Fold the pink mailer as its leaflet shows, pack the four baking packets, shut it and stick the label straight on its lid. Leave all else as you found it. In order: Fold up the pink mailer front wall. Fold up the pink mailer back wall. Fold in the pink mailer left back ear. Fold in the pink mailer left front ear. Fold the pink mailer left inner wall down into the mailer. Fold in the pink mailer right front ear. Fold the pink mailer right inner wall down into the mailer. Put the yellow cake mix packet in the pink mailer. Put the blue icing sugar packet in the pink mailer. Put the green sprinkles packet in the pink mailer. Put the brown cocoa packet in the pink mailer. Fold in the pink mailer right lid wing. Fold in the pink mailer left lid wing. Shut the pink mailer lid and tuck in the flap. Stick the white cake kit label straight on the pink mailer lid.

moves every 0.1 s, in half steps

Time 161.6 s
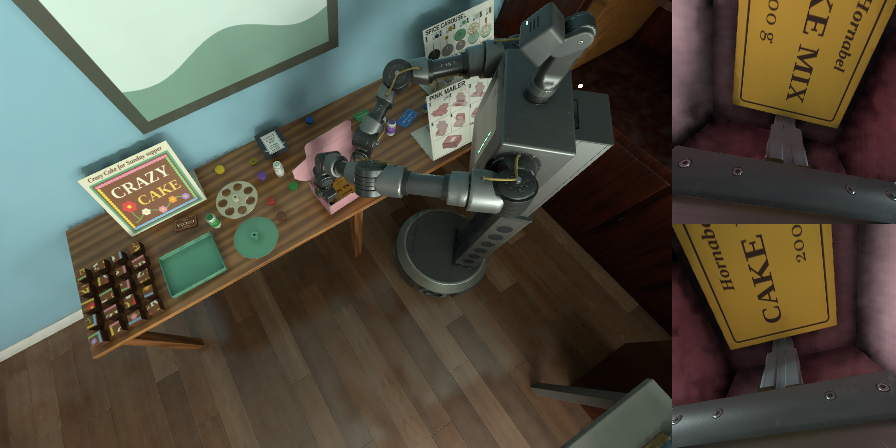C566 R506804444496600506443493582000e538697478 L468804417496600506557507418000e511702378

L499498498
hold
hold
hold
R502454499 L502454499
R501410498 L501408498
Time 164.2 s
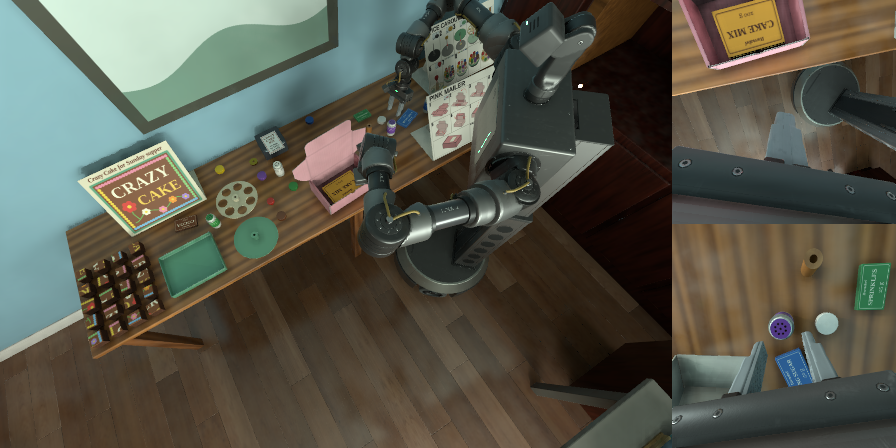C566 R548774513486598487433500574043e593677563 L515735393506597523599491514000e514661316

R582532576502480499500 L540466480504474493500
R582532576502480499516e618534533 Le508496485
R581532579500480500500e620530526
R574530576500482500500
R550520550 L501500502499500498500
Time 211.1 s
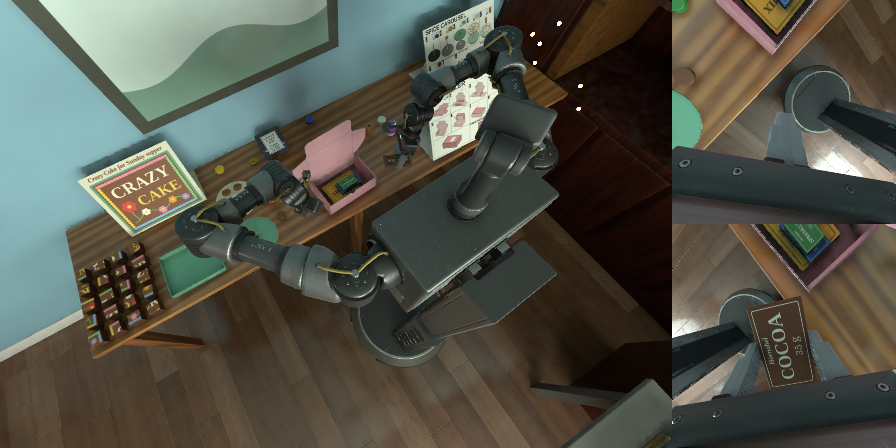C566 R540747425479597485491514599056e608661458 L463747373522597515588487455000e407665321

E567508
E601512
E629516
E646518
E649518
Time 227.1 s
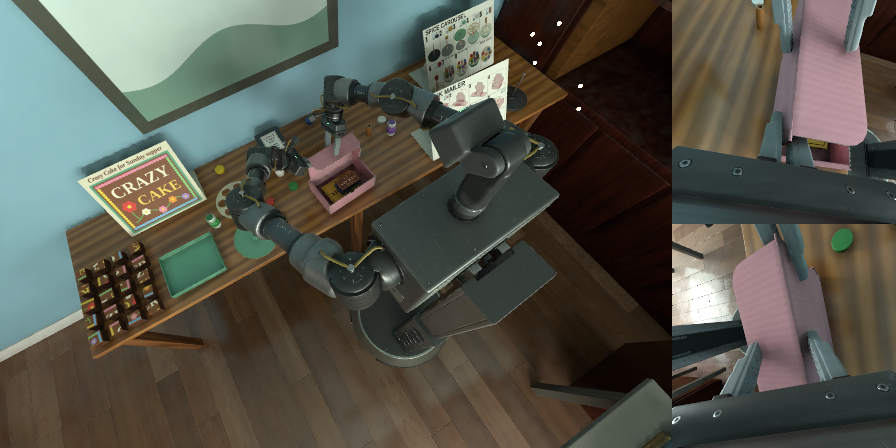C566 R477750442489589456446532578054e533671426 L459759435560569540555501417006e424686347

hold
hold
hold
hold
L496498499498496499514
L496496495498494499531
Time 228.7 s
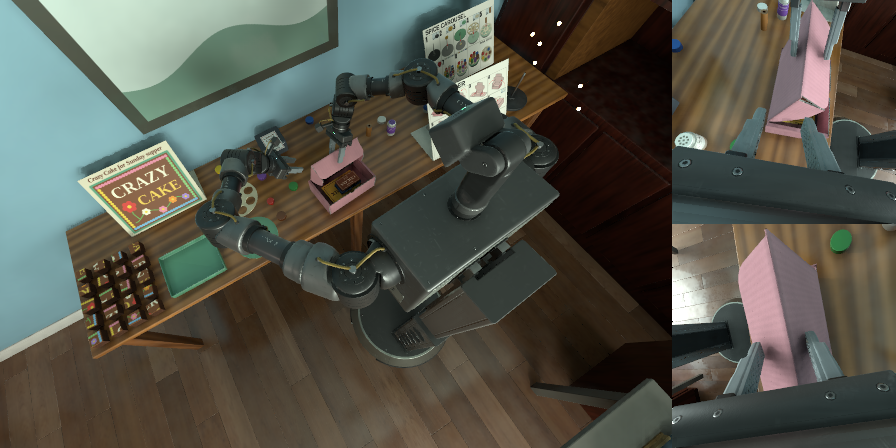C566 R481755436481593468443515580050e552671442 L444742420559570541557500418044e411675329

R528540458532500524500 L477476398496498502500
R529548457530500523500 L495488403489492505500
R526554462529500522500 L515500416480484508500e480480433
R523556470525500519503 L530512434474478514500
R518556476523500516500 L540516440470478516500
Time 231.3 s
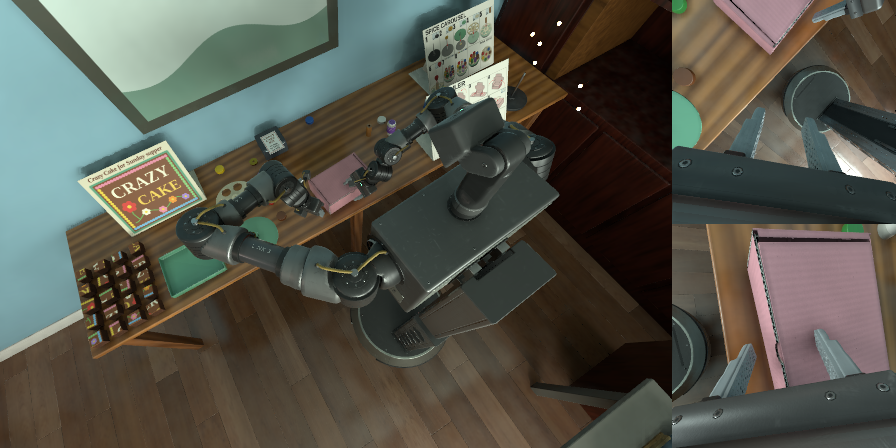C566 R494789417450585512447458574073e576702446 L464747373522596515588487455044e407667320

hold
L502500501
hold
hold
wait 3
R503458499e497468512
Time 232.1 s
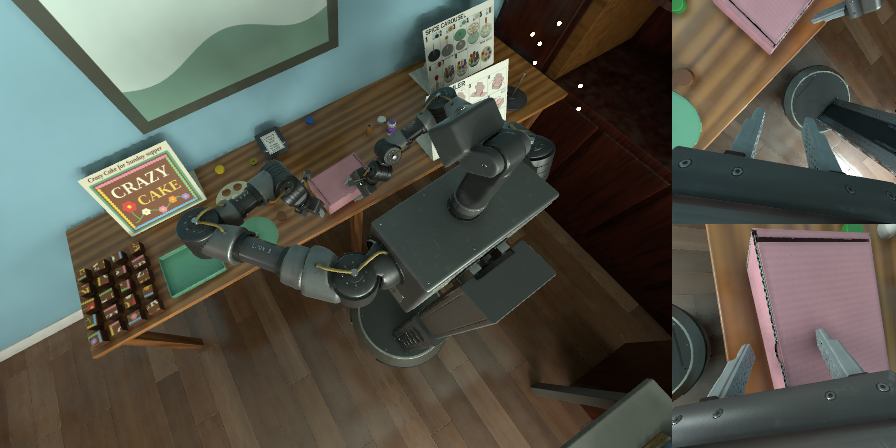C566 R494788417450586512447458574073e576702446 L464747373522596515588487455044e407667321

R511418502498502499500e499442523
R529404507492508494500e507428529
R552428508483516489500e519440525
R567442511478524486500e528440526
R578448513475526483500
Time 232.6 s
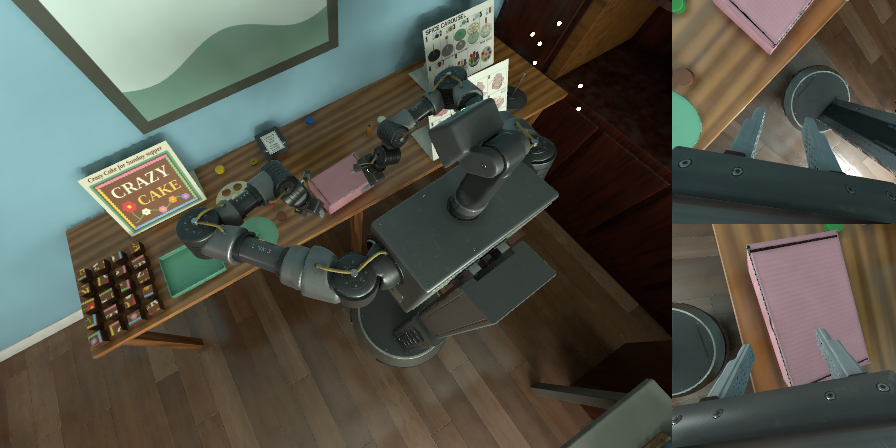C566 R504769419456590508454470584073e579687452 L464747373522596515588487455044e407667321

R580450513475526483500
R582450511475526483500
R582450511475528483500
R582450511473528482500
R580450513473526482500
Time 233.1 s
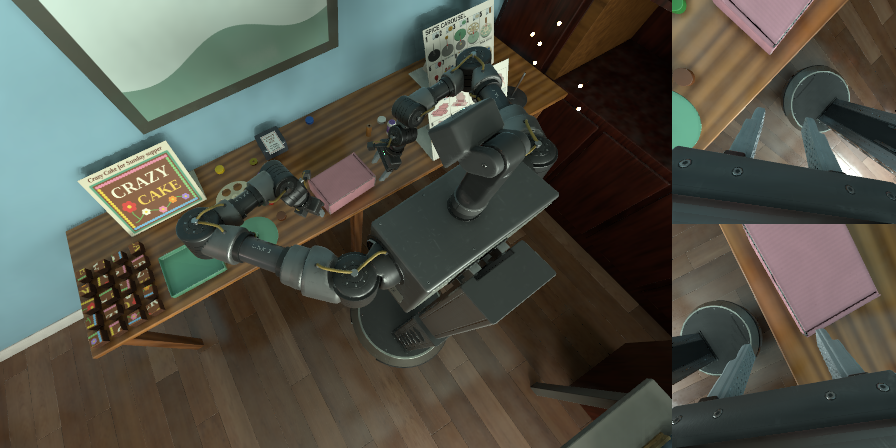C566 R524757422469595497473494596073e592675457 L464747373522596515588487455044e407667321

R580450513475526483500
R582448511475526483500e573448506
R575450510477524484500
R552468506483516489500
R523486501
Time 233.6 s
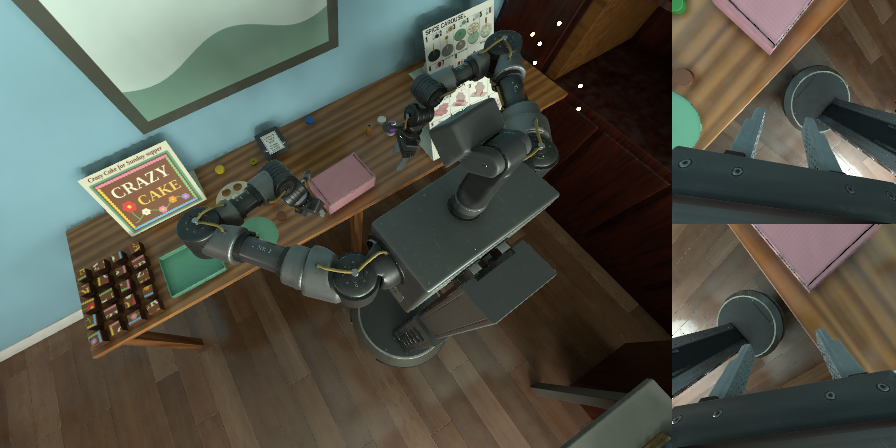C566 R540747425478596485491513599073e608665458 L464746373522596515588487455044e407667321

hold
hold
hold
R500500500 B500500504
B500500516
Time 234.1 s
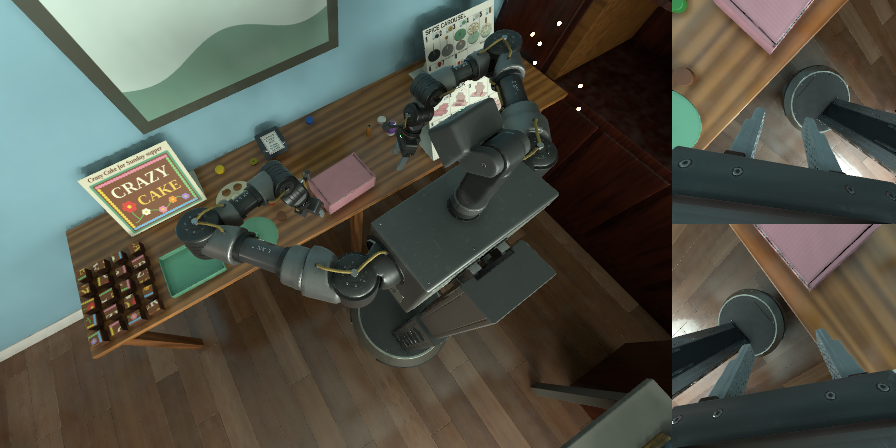C566 R539746425479597485490513599073e608664458 L464747372522596515588487455044e407667320

B500500533
R497500498 L498500496 B500500549
L495500494500498500500 B500500562
B500500569
R497498497 B500500572
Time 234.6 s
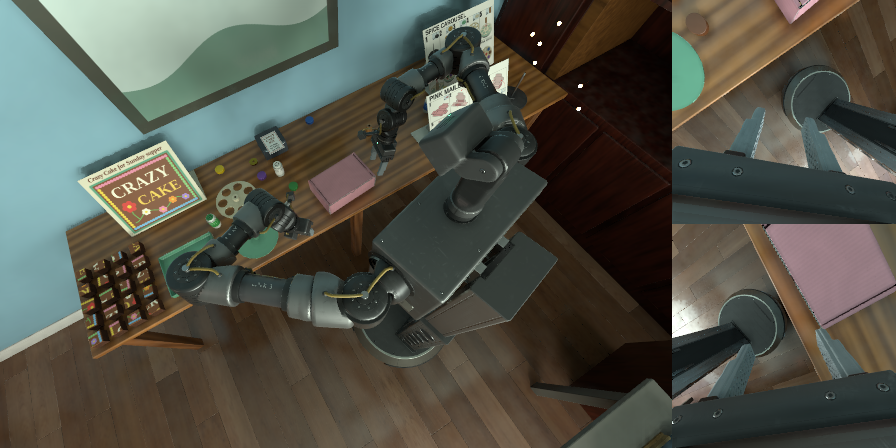C566 R517747418482597481471513595073e582665464 L453747351518597519596487474044e408667293

B500500567
B500500560
L501500502 B500500548
B500500532
R504500502 L501500502 B501500514
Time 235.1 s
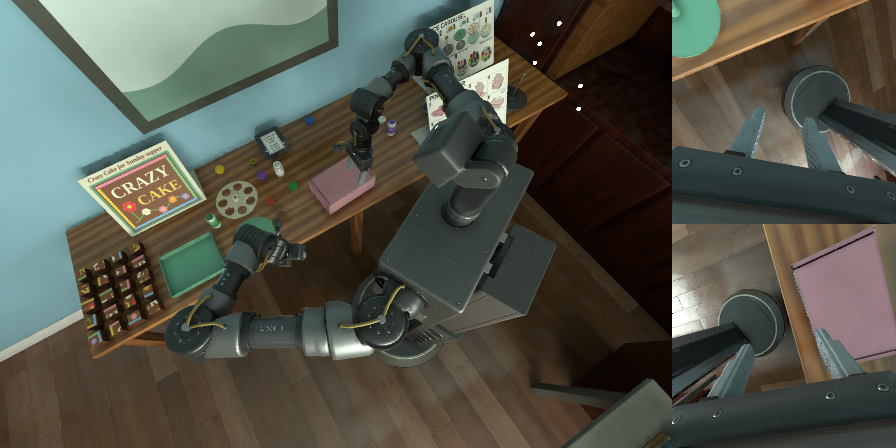C566 R499746409486597478455513588073e552664465 L448747332515596522599487491044e414667264

L503500505 B509500505
B524500506
B540500511
R487506506 L487506506499502498500 B550501515
R486506504 B553501516
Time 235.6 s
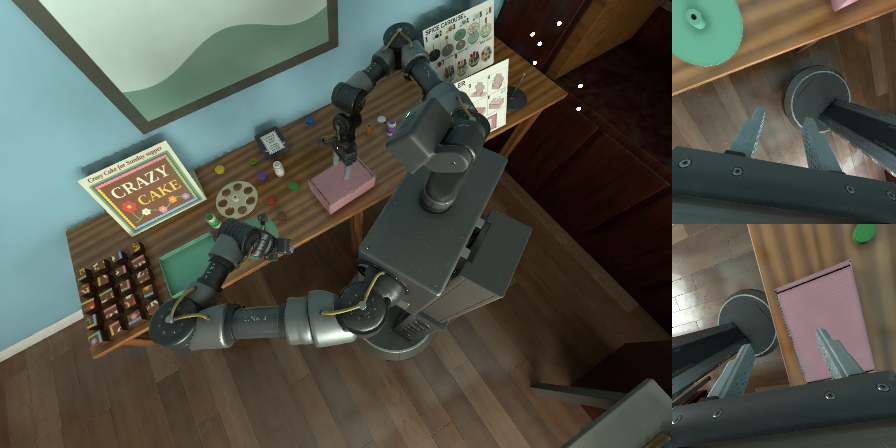C566 R482747416486597478452513587073e535664473 L434747338514597522599487494044e404667267

B549501515
B538500510
B521500506
hold
hold
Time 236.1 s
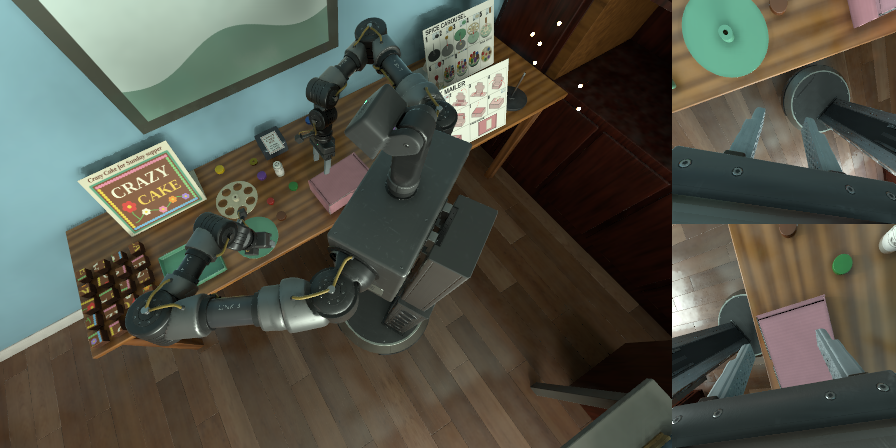C566 R468747422488597477450514585073e516665481 L422747342514597522599487497044e392667271

hold
hold
hold
hold
hold
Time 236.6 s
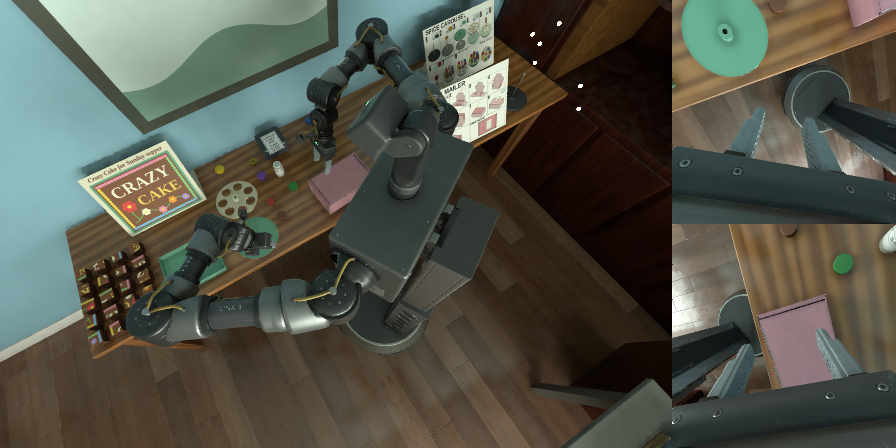C566 R468747422488597477450514585073e516665481 L422747342514597522599487497044e393667270

hold
hold
hold
R494504506501500502496
R479512524512498512500
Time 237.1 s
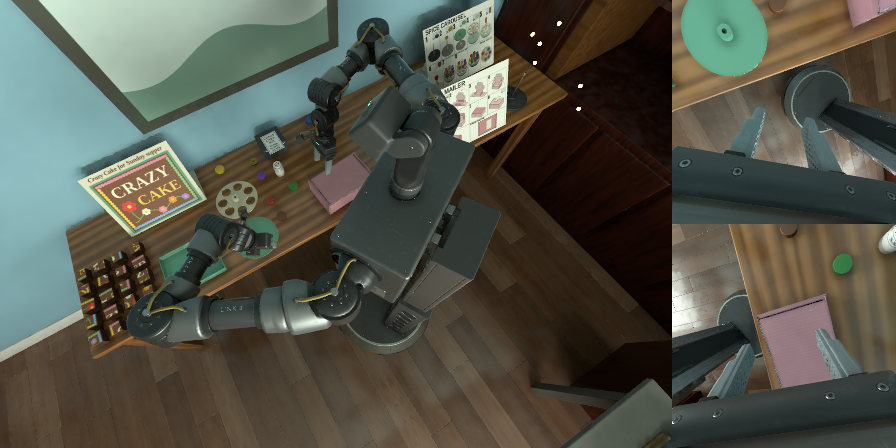C566 R468747422486597478449512585073e517665481 L422747342514597522599487497044e393667270

R466522544521494523493
R454528556527494530500
R452530559528494532496
R450530560529494534500
R450530560529494534497
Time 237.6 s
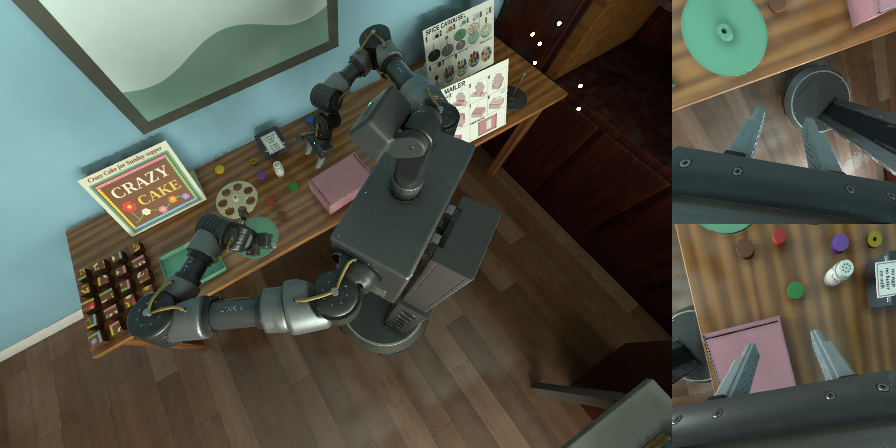C566 R456754435463593498445480581059e519670482 L422747342513597522599487497044e393667270

R449528559529494534500e527540507
R451526558529494534497e532542507
R452524559529494534500e541548506
R453526558528494532497e551558507
R452524559528494532500e552560501
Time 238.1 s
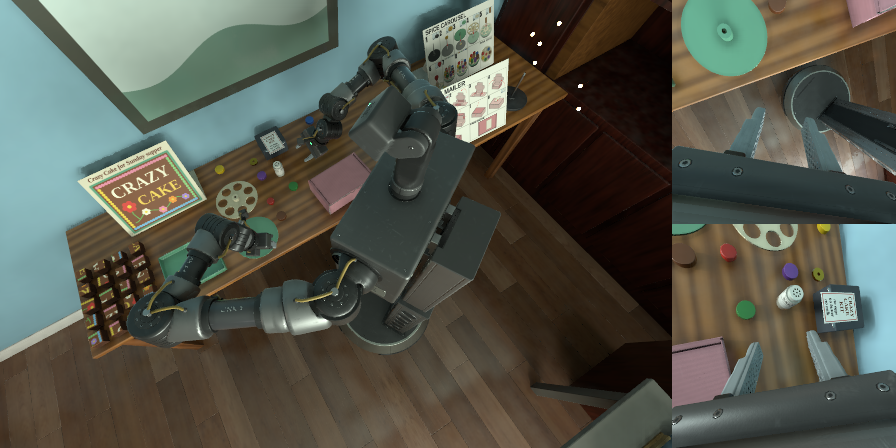C566 R444760449440578515451448570053e527681483 L422747342513597522599487497044e393667270

R452524559529494534497e550562498
R452524559529494534500e541560494
R453524558529494534497e525560487
R453522558530492535500e509556483
R455520557530492535497
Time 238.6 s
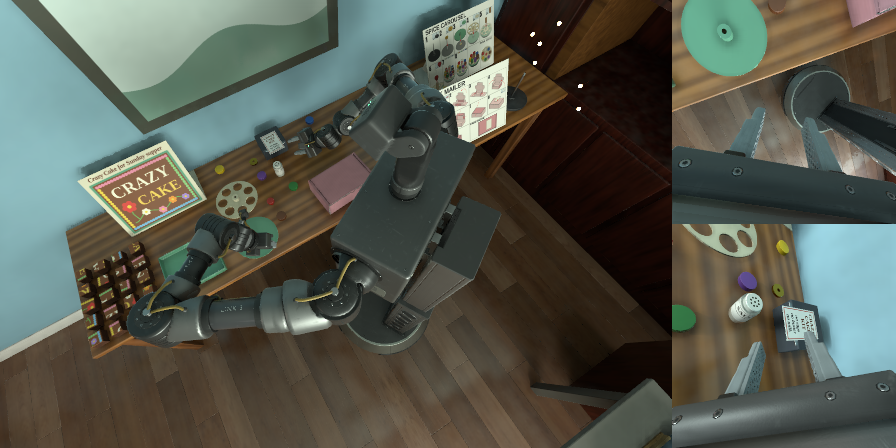C566 R432767463420554527465422551044e534695481 L422747342513597522599487497044e393667270

R455520557530494535500
R457518553528494532500
R472512535519496524500
R489504513509498511500
hold
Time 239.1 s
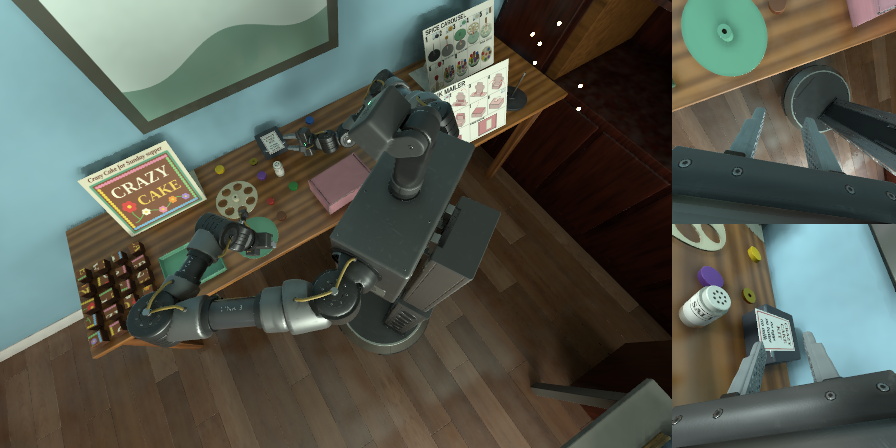C566 R425770472411534531478410537044e530706475 L422747342513597522599487497044e393667270

hold
hold
R482524506
R466548509501500502500
R455562511
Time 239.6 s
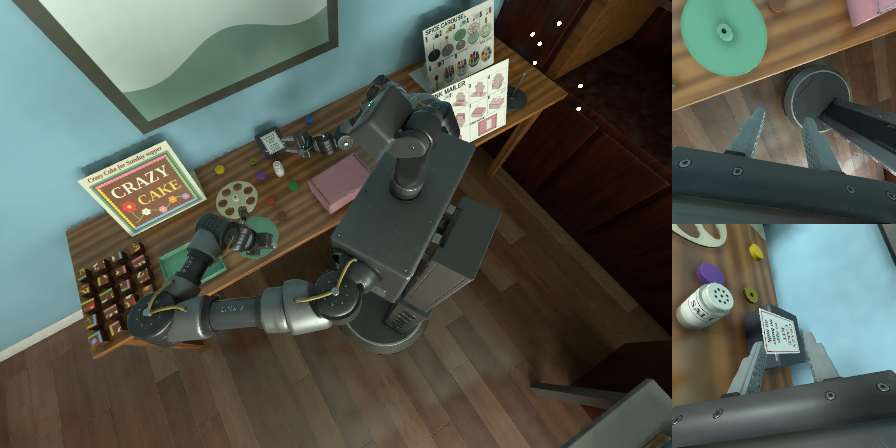C566 R421776473411533531479409537044e527709473 L422747342513597522599487497044e393667270

R455558511
R457546514e455528464
R460530515
R464518514
R469514511500500500500
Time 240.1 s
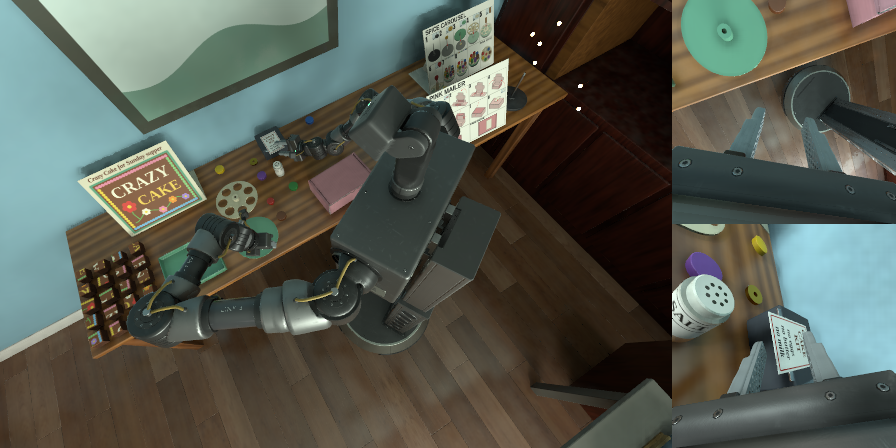C566 R411784476411533531479409537044e517716464 L422747342513597522599487497044e393667271

R482508506
hold
hold
R501498502500500500460
R500500500500500500460
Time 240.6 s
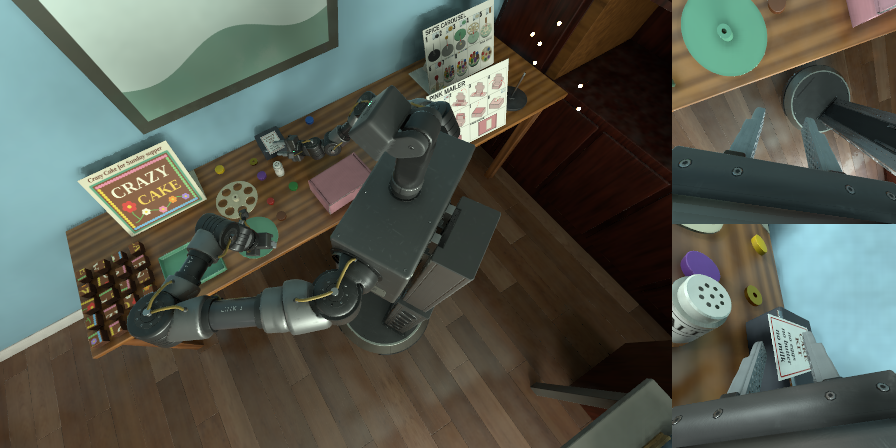C566 R409785476411533531479409537044e515717462 L422747342513597522599487497044e393667270

R500500500500500500460
R500500500500500500463
hold
hold
hold
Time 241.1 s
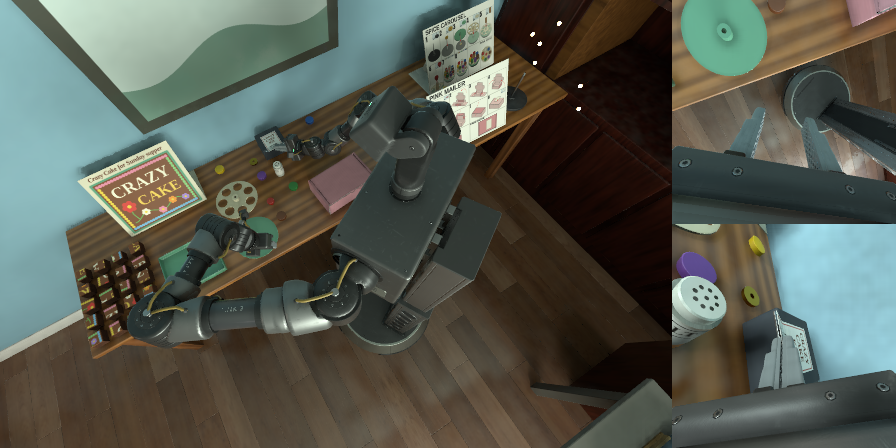C566 R409784477411532531480409536000e515717462 L422746341513597522599487497044e393667270

hold
R502498496
R502484496
R503460493
R507442491
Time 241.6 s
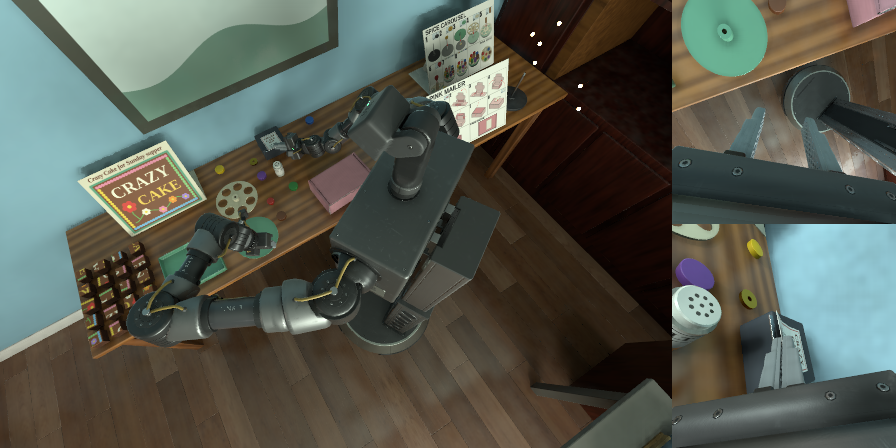C566 R409780476411533531479409536000e517715465 L422747342514597522599487497044e393667270

R507424491e516448539
R506420490e516444539
R506418490
R509422488
R524426481
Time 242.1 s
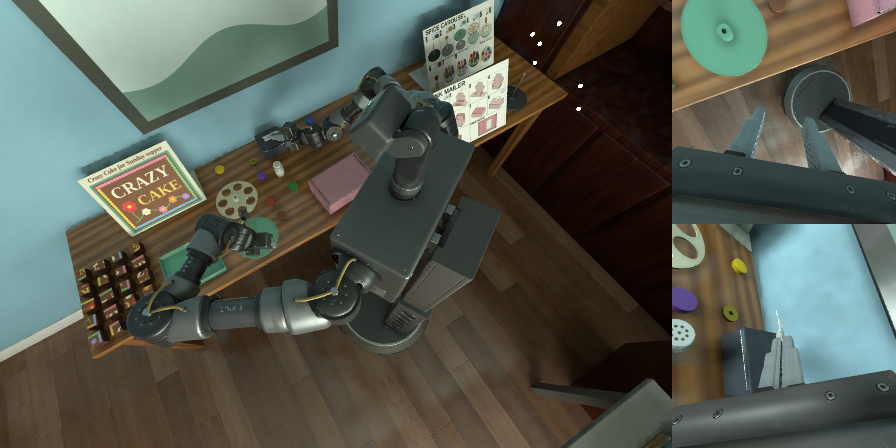C566 R412760473411533531479409537000e522703474 L422747342514597522599487497044e393667270

R541438471
R562462460500498500500e544480523
R574484456500496500500e547494516
R582502453e550508510
R583508452501496502500e550518502
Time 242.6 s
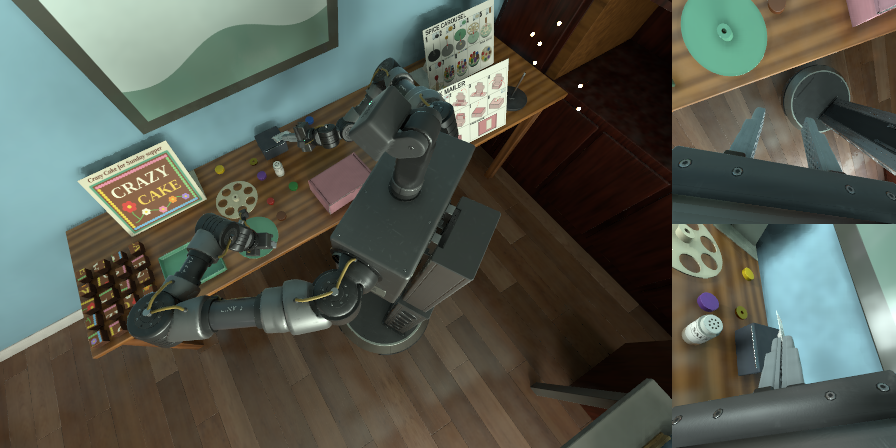C566 R428754463411534529478409536000e533699479 L422747342514597522599487497044e393667270

R585510451
R585508451501496502500
R586510449
R585508451500498500500
R585510451500498500500e544536488
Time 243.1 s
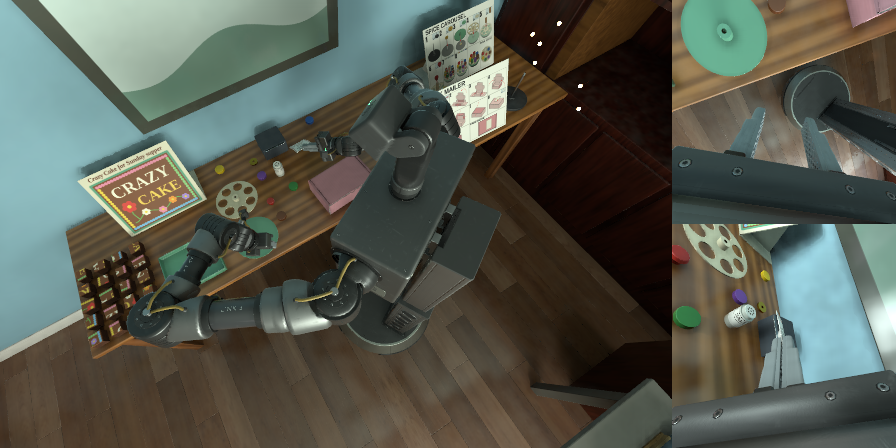C566 R449756451410534527477409536000e545706478 L422747342514597522599487497044e393667270

R584508454e546538484
R583510452501496502500e561544477
R585510451e579548469
R587510450e591552462
R585508451499498503500e597546456
